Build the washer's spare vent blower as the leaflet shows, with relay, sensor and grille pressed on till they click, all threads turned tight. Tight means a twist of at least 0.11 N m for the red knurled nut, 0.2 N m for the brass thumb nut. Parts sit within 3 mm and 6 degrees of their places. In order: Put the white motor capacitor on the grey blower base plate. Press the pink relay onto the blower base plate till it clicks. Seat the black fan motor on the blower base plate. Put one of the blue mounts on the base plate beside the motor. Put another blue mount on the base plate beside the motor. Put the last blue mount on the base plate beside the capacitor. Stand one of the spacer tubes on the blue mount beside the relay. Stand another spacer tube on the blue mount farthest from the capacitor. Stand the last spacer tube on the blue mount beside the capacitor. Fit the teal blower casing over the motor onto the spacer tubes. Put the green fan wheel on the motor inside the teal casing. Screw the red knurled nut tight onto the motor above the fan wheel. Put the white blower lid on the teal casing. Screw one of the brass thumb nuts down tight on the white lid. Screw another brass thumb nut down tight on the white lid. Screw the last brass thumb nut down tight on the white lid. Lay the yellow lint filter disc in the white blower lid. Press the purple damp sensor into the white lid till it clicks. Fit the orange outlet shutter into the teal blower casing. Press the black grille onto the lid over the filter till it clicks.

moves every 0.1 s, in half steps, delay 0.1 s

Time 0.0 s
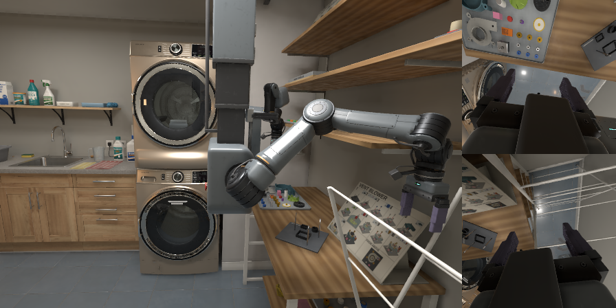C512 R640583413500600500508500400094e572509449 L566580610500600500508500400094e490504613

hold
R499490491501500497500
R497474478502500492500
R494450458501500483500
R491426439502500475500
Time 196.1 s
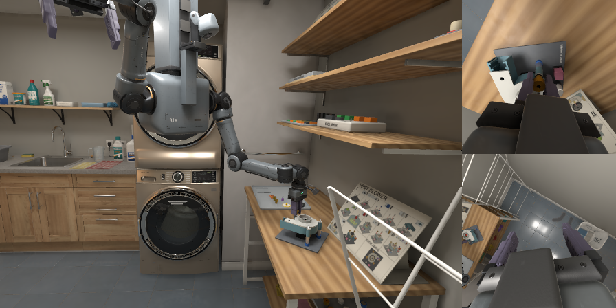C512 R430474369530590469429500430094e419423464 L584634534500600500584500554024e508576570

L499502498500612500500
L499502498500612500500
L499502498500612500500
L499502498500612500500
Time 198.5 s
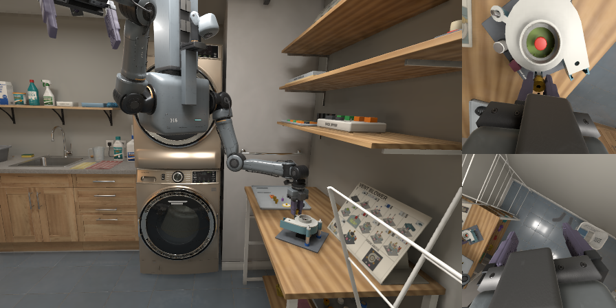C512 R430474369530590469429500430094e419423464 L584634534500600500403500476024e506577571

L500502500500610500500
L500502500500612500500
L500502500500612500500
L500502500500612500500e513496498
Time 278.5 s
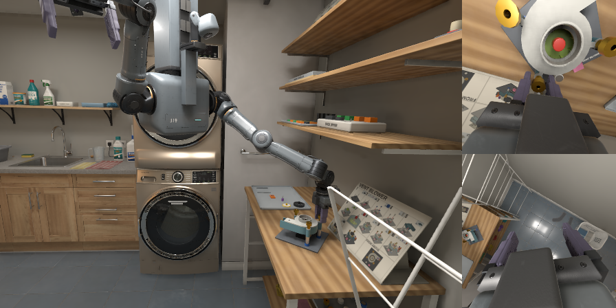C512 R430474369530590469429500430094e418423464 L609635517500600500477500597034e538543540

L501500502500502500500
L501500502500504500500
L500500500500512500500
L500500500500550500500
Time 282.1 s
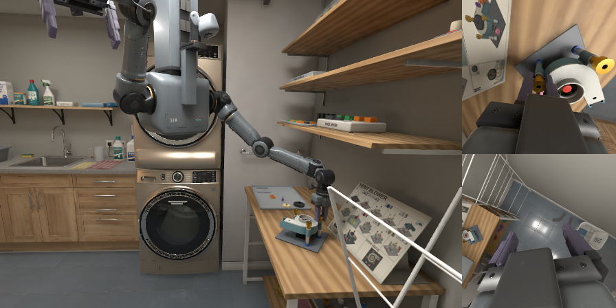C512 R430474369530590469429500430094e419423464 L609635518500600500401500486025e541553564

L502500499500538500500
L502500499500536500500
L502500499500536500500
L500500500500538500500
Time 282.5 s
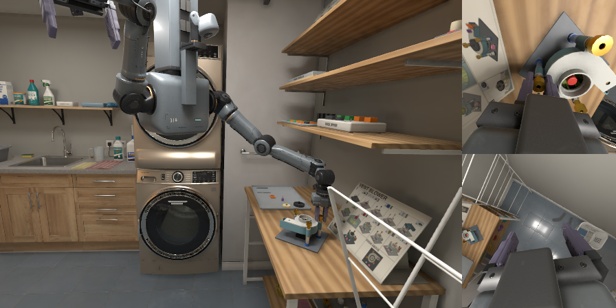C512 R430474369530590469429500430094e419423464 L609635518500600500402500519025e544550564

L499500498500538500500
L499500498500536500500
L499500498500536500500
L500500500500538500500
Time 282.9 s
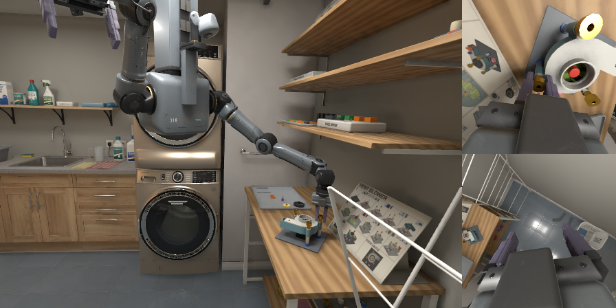C512 R430474369530590469429500430094e419423464 L609635518500600500410500543025e545549564

L500500500500544500500
L499502498500570500500
L499502498500596500500
L499502498500610500500
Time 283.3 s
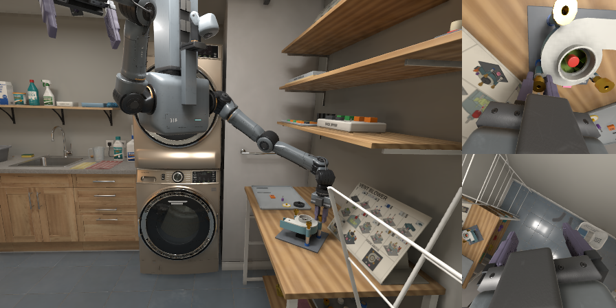C512 R430474369530590469429500430094e419423464 L609635518500600500433500574025e547545563

L499502498500608500500
L500502500500582500500
L500502500500554500500
L500502500500540500500
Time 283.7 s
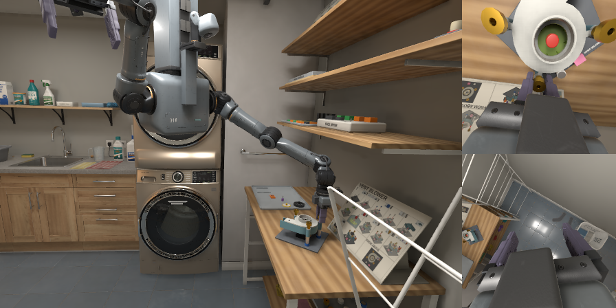C512 R430474369530590469429500430094e419423464 L609635517500600500501500600025e550541560

L500502500500536500500
L500502500500536500500
L500502500500542500500
L500502500500568500500
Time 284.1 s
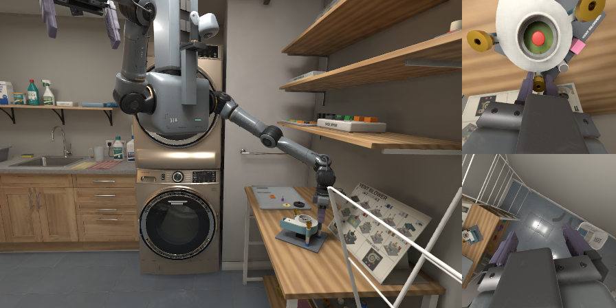C512 R430474369530590469429500430094e419423464 L609635517500600500531500595025e551539559

L500502500500598500500
L500502500500610500500
L500502500500604500500
L500502500500566500500
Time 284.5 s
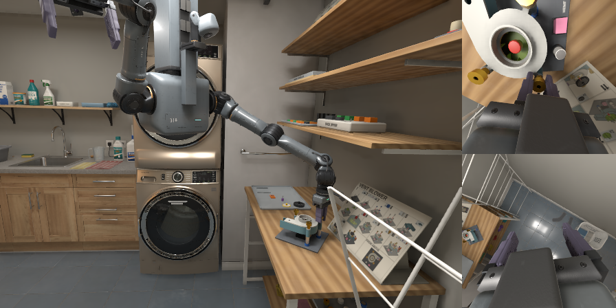C512 R430474369530590469429500430094e419423464 L609635517500600500583500556025e551536557

L500502500500524500500
hold
hold
L500500500500500500500
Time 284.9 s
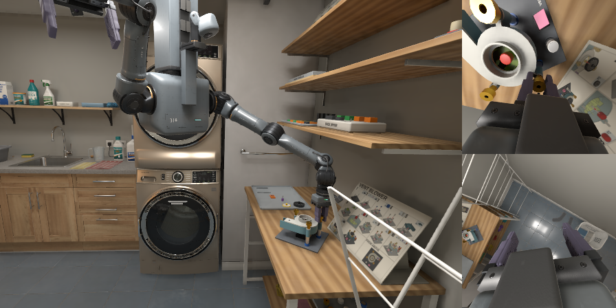C512 R430474369530590469429500430094e419423464 L609635517500600500596500529025e551535556

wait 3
L500500500500498500510
L500502500500496500509
L500502500500496500500
L500502500500488500500
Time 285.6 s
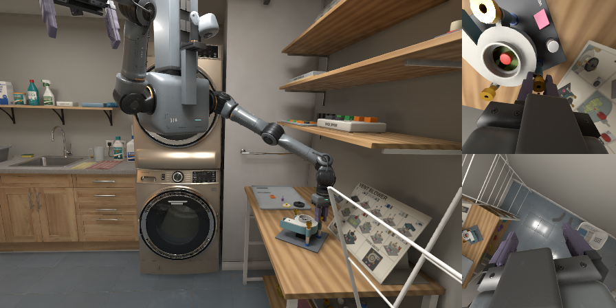C512 R430473369530590469429500430094e419423464 L609635517500600500595500530025e551535556

L500500500500450500500
L500500500500408500500
L499500503500390500500
L501500502500388500500
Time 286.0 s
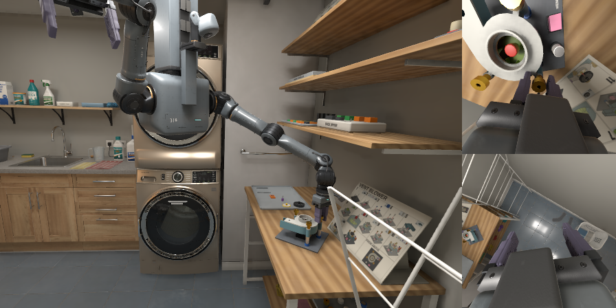C512 R430474369530590469429500430094e419423464 L609635517500600500578500563034e551536557

L501500502500388500500
L499500498500388500500
L500500500500386500500
L500500500500386500500e490524514
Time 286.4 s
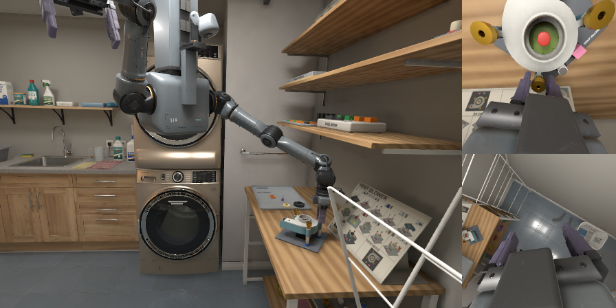C512 R430474369530590469429500430094e419423464 L609635518500600500504500600034e551539560

L502500499500388500500
L500502500500388500500
L500500500500386500500
L498500501500386500500
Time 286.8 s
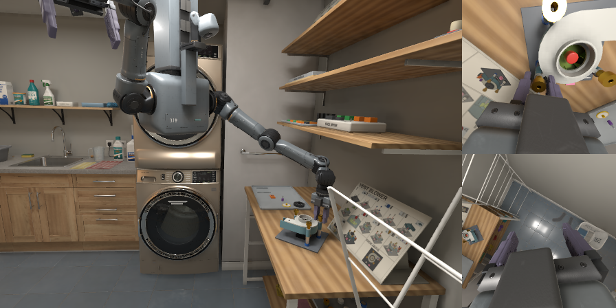C512 R430474369530590469429500430094e419423464 L609635517500600500427500569034e548544562

L500500500500388500500
L499500498500388500500
L500500500500386500500e469536501
L500502500500386500500
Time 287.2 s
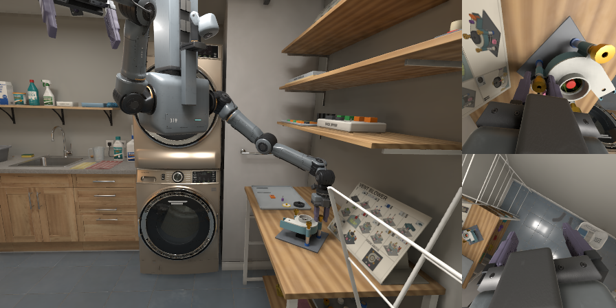C512 R430473369530590469429500430094e418423464 L609635517500600500401500490034e544550563

L500502500500388500500
L500500500500388500500
L500500500500388500500
L500500500502388499500
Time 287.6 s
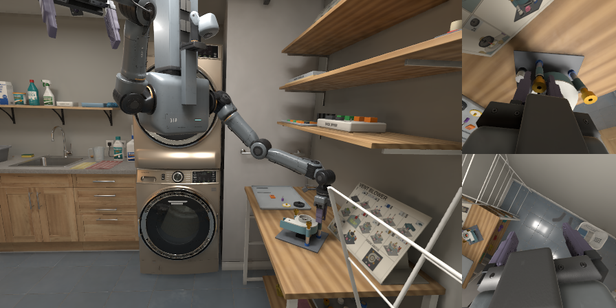C512 R430474369530590469429500430094e419423464 L609635518500600500443500418034e537557563

L500500500502388499500
L499500498500388500500
L500500500500388500500
L502500499502390499500
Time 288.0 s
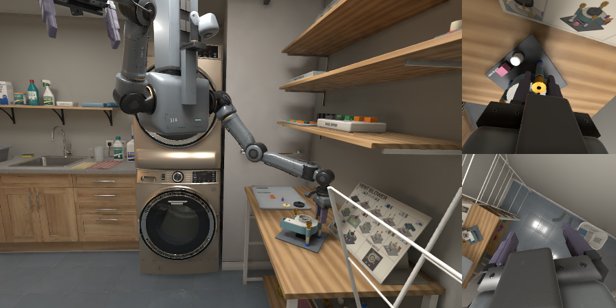C512 R430474369530590469429500430094e419423464 L609635518499600500525500403034e532561560

L500500500502390499500
L500500500500388500500
L500500500500388500500
L502498499502388499500
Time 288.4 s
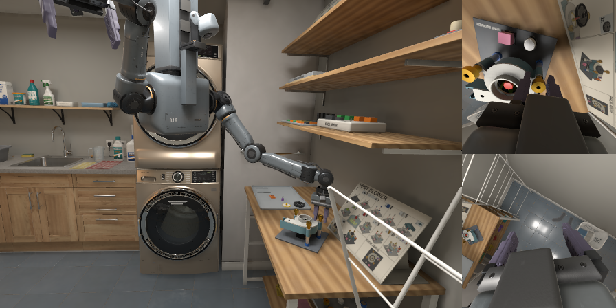C512 R430474369530590469429500430094e419423464 L609635518499600499590500455034e530560555

L500500500502388499500e505484475
L500500500500388500500
L501500502500388500500
L502498499502388499500
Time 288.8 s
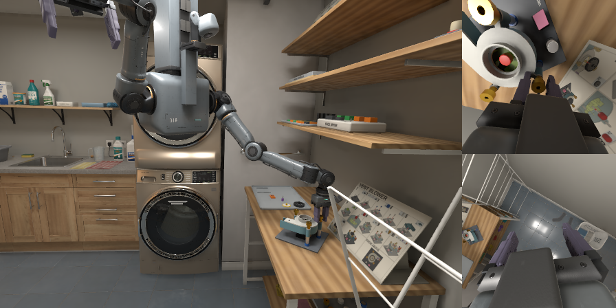C512 R430474369530590469429500430094e419423464 L609635518500600499592501538034e531556549

L500500500503388501500e517468475
L500500500501388502500
L501500502500388500500
L500498500500396500500
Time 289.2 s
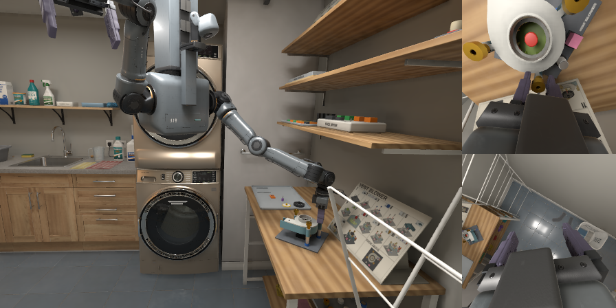C512 R430474369530590469429500430094e418423464 L609635518500600500531500595034e535549543

L497500499500436500500
L500500500500478500500
hold
hold
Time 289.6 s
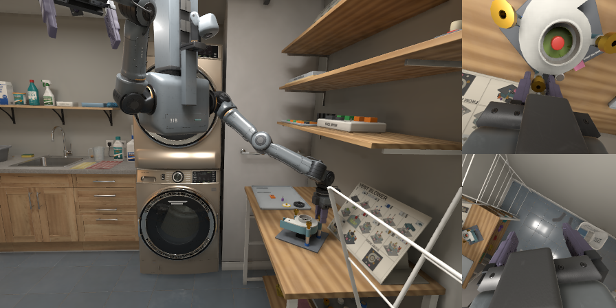C512 R430474369530590469429500430094e418423464 L609635517500600499481501598034e537545541

L502498499500502500466
hold
L500500500502502499500
L500500500502512499500
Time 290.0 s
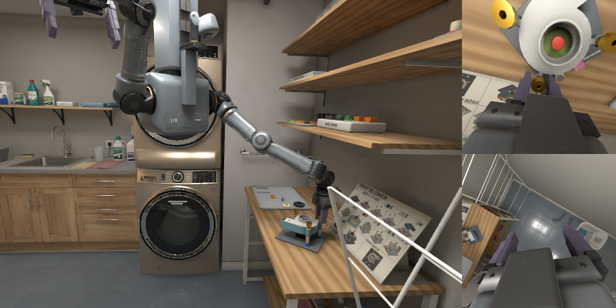C512 R430474369530590469429500430094e418423464 L609635517500600499482501598034e537545541

L500500500500550500500
L500500500500590500500e483528514
L500500500500608500500
L501500502500612500500
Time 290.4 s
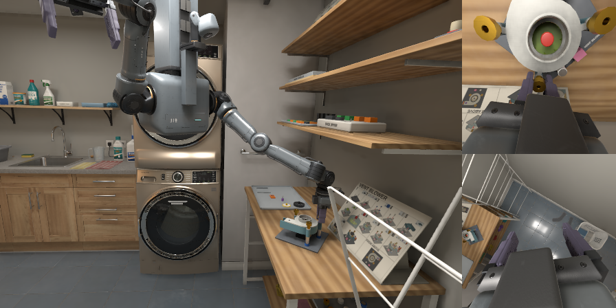C512 R430473369530590469429500430094e419423464 L609635517500600500518500598025e535548542

L501500502500612500500
L501500502500612500500e484536530
L501500502500612500500
L501500502500614500500
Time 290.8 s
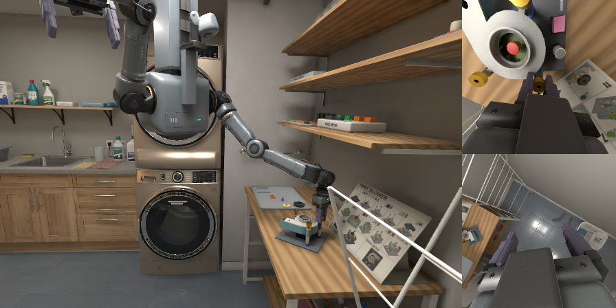C512 R430474369530590469429500430094e419423464 L609635517500600500585500552025e531555547

L501500502500612500500
L501500502500612500500
L501500502500612500500
L501500502500612500500
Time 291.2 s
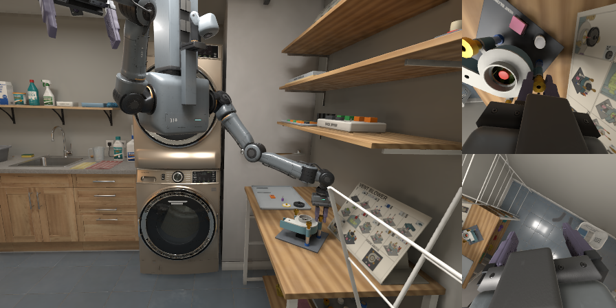C512 R430474369530590469429500430094e419423464 L609635517500600500595500470025e530560554

L502500503500614500500
L502500503502614499500
L503500501502612499500
L503500501500612500500
